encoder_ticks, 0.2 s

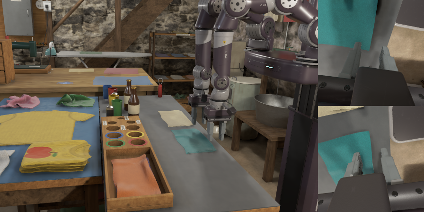R joints -17 58 22 103 -1 -2 108, 367 -95 51, 0 0 -100, -100 -1 0, 37. L joints -17 53 31 97 3 -1 -76, 363 96 52, 0 0 -100, -100 0 0, 37. Torso joints 845. Base. Camera 814 1108 486, -20 -94 -28, -98 20 3
1854,2707,2293,3221,2032,2020,3274,37,1853,2646,2404,3157,2083,2035,1182,37,845,0,0,2048

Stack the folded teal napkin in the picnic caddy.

1852,2724,2300,3211,2045,2005,3263,37,1851,2659,2418,3137,2044,2026,1223,37,845,0,0,2048
